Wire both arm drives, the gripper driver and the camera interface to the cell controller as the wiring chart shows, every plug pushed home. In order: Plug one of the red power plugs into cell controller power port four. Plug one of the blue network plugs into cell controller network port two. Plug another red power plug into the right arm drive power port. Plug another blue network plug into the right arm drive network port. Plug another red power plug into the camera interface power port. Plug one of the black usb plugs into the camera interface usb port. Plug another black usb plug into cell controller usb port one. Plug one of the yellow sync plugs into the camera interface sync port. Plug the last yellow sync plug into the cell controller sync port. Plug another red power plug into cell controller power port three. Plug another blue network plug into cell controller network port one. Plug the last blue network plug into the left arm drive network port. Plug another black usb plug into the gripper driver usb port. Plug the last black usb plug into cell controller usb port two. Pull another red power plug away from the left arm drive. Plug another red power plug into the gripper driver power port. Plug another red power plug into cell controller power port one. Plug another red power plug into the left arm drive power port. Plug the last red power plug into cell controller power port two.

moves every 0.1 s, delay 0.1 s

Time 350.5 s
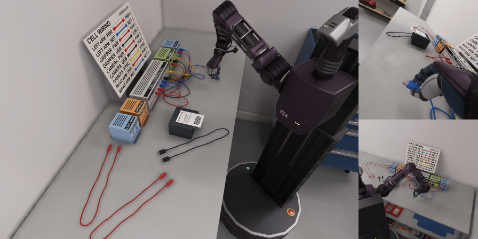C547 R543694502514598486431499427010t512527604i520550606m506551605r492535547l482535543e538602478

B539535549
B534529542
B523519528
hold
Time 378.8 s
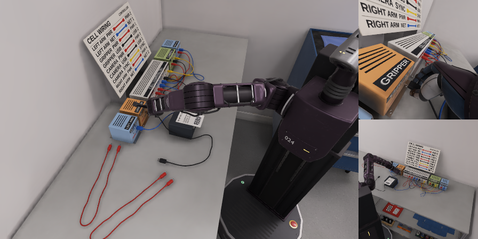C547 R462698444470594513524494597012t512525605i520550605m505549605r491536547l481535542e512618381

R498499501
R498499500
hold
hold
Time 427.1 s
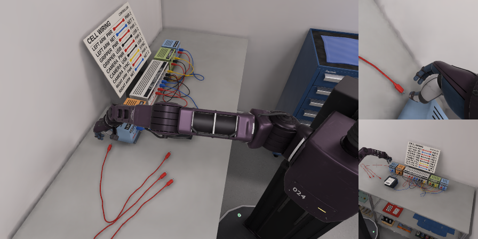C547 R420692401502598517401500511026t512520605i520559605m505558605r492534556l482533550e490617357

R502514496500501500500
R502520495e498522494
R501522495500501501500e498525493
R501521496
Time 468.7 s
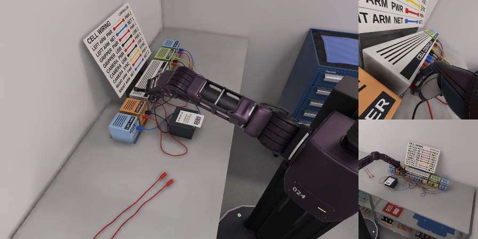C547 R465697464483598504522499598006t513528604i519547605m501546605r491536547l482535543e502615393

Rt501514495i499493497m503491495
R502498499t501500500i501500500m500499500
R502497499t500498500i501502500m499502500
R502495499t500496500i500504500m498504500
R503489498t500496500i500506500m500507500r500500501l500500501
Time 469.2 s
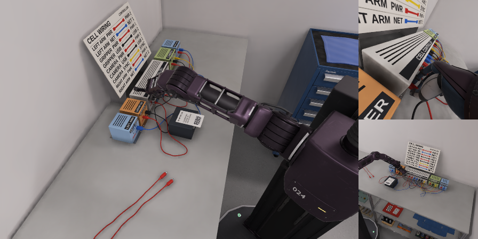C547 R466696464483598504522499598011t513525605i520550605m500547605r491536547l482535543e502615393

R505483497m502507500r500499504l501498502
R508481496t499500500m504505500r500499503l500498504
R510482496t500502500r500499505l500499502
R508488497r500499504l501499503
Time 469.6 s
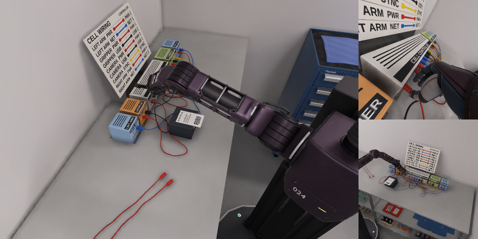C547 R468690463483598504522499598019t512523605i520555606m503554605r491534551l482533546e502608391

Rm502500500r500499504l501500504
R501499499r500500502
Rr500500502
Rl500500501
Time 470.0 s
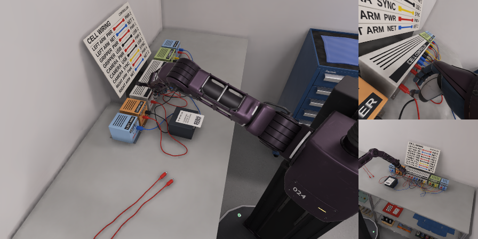C547 R469689463483598504522499598017t513524605i520555606m505554605r491534555l482533550e502606391

hold
hold
R500499499
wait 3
R501499490500507500500t500495500i500505500m500505500
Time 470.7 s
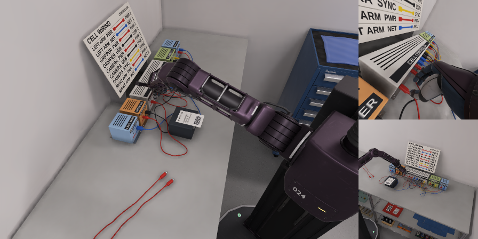C547 R469689463483598504522499598017t513524605i520555606m505554605r491534556l482533550e502606391

R502498479500514500500
R502497463500521500500
R503497452500525500500m500502500
R503498445500528500500
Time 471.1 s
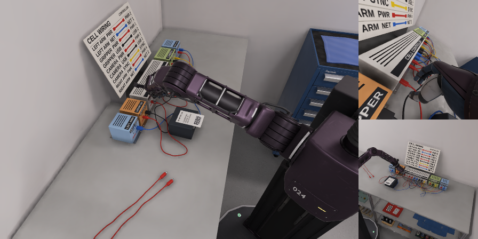C547 R470688453484598508541500591027t513520605i520559606m505559605r491534556l482533550e497605379

R503498443500529500500
R503497443499529499500
R504497442499530499500e495497469
R504498442499530500500
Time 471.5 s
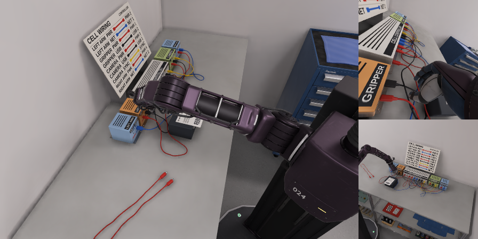C547 R471687432488598513573500568027t513519605i520560606m505560605r491534556l482533550e493604363

R503498443500529500500
R503499443500529499500
R503499443499529499500
R503500444499530500500
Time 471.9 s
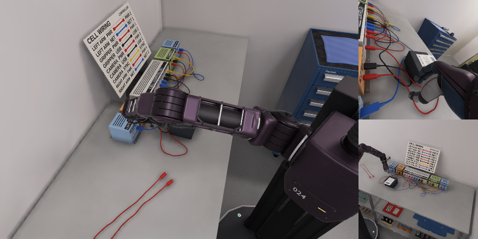C547 R473687409494598518594499535027t513519605i520560606m505560605r491534556l482533550e492604353

R503501444499530500500
R503501443499530500500
R503501443499529500500
R503501444499529500500
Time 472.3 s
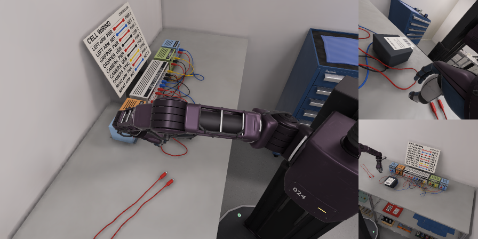C547 R475688387501598518600500495027t513519605i520560606m505560605r491534556l482533550e493605345

R503502445499530500500e502496493
R503504449500529500500e502494498
R503506455500527500500
R502509469500523500500
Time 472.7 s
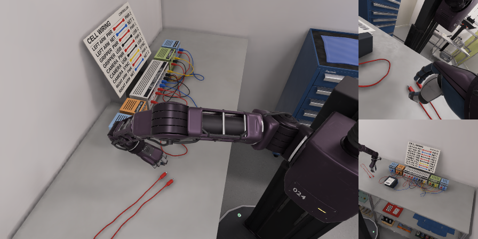C547 R477689366508598517590500457027t513519605i520560606m505560605r491534556l482533550e493603342

R501512484500517500500
R501509495500510500500
R501504499
R501500500
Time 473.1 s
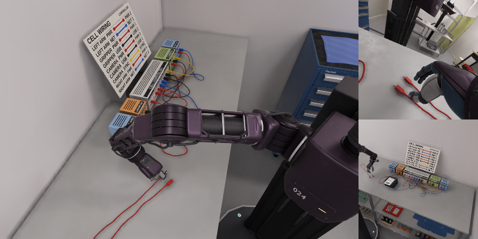C547 R477693360512598515580500440027t513519605i520560606m505560605r491534556l482533550e493605342

hold
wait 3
R501499501
hold
hold
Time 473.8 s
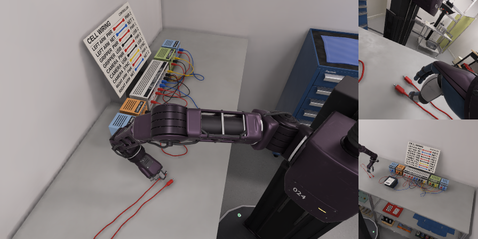C547 R477693360512598515580500440027t513519605i520560606m505560605r491534556l482533550e493605342

hold
R504506503500498500500
R507512507500496500500
R509517511500495500500
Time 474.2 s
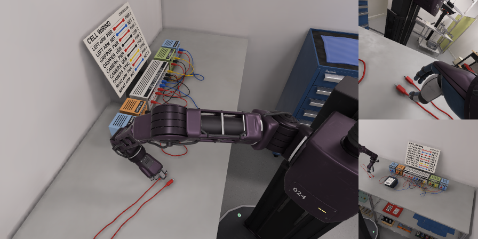C547 R478696362512598515581500442027t513519605i520560606m505560605r491534556l482533550e492607343

R509518511500495501500
R508519508500496501500
R505517505
R503515502500499500500
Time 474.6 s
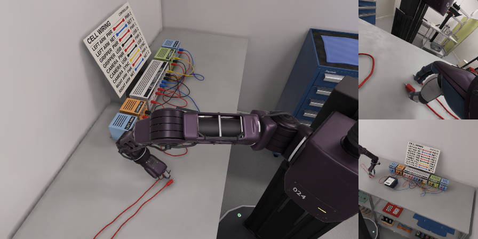C547 R480703365510598516584500446027t513519605i520560606m505560605r491534556l482533550e491612344

R501511501
R501506499
R501502499
hold
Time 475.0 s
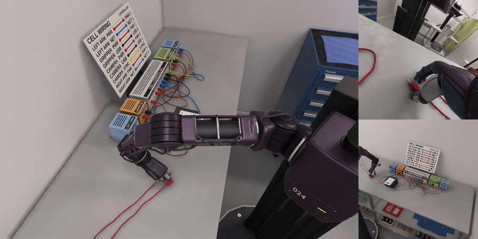C547 R480706366510598516584500446027t513519605i520560606m505560605r491534556l482533550e491615344

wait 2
R501500500t500506500i500494500m500495500
R501502500
Rt500506500i500494500
Rt500505500i500494500m500495500
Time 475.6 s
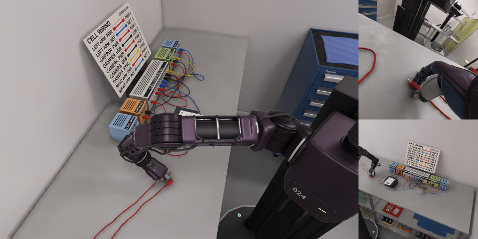C547 R480707366510598516584500446017t513525605i520554606m505555605r491534556l482533550e491615344

Rt500505500i500494500m500495500
Rt500505500i500494500
Rt500501500m500495500
Ri500499499m500495500
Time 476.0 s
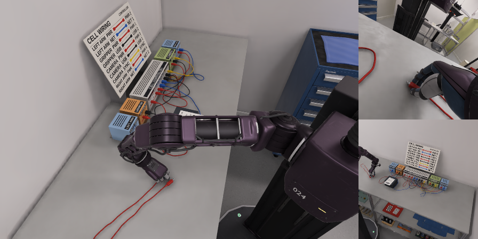C547 R480707366510598516584500446010t513528605i520550606m505550605r491534556l482533550e491615344

Rt500500499m500497500
Rt501509498i499495499m500499499r500500499
Rt501515496i499492498m500498498r500500498l500500498
Rt501518494i498491497m499496497r500500497l501500498
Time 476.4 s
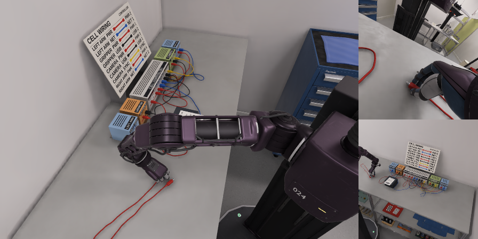C547 R480707366510598516584500446008t513528605i520549606m506549605r491534555l482533550e491615344

Ri498491497m499494497
R501497500t502515495r500500498l501501498
R501486500t503514495r500500498l501500498
R501474502500497500500r500500498
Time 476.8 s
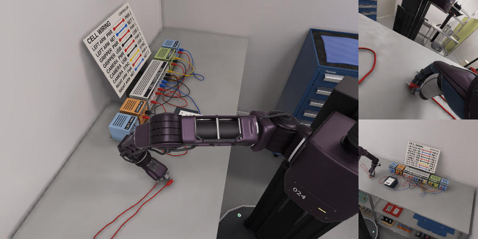C547 R480705366510598516584500446007t512529605i520548606m505550605r491534552l483533547e491614344

R499470509500488500500r500500498l500500498
R498473516501479500500
R496480521501473500500r500500498l500500498e503489496
R495486522501471500500
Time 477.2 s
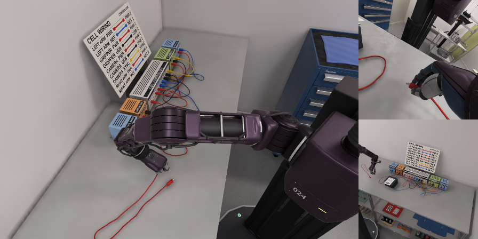C547 R479695371506598518595500468007t512529605i520548606m505550605r492534550l482533545e492606342

R495490522500471499500r500501498l500501498
R495492522500471500500
R494493522500471500500
R494494522501471500500
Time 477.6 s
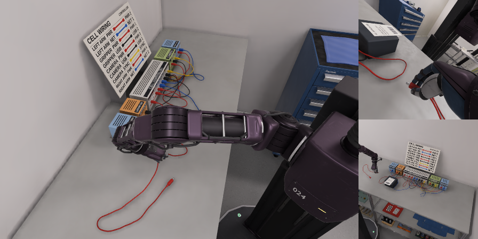C547 R476692380499598518600500508007t512529605i520548606m505550605r492534548l482534543e493604340

R493496521501471500500r500501499l500501499
R492497521500471500500
R492498521500472500500
R493498521500472500500
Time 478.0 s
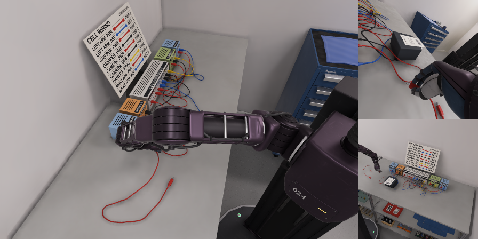C547 R472691389492598517589499546007t512529605i520548606m505550605r492535547l482535542e494603338

R493498521500471500500e501493505
R492498521500471500500e501493506
R492499522500472501500
R491501523500472501500
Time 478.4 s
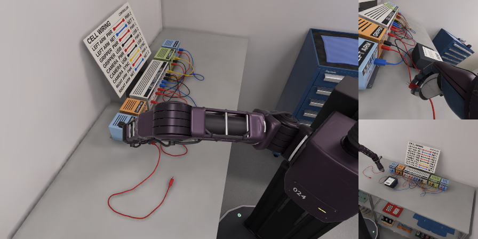C547 R468690397486598512564500577007t512529605i520548606m505550605r492535547l482535542e495600340

R489505523500472500500
R488509523500474500500
R489512521500479500500
R491512517500485501500
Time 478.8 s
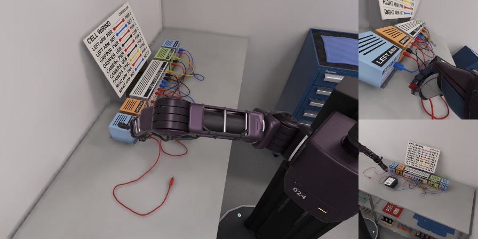C547 R463694406484599506534500594007t512529605i520548606m505550605r492535547l482535542e493602345

R495507509501492501500
R499502503501497501500
hold
hold
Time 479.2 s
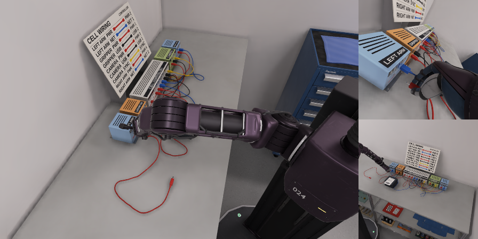C547 R461696408483598505527499596007t512529605i520548606m505550605r492535547l482535542e493604346

hold
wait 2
R497500501500501501500
R493502503500501502500
R491503504500502503500
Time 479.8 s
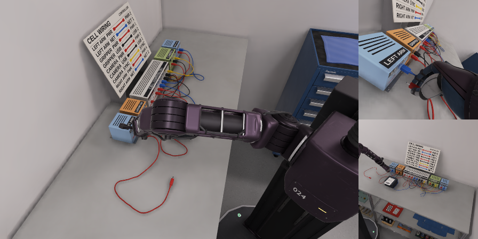C547 R460696409482598506528500596007t512529605i520548606m505550605r492535547l482535542e492605347

R491503504500502503500
R491502503501502502500
R492501502501501502500
R493500502
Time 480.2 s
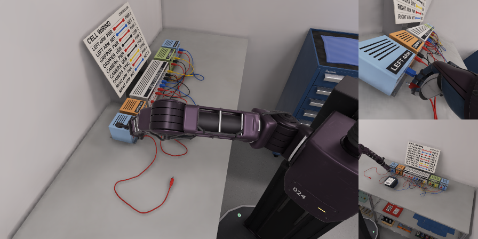C547 R456697410479598507530500595007t512529605i520548606m505550605r492535547l482535542e491608349

R494500502
R495500502
R496499502
R496499501t504514495i498490496m500493496r500501499
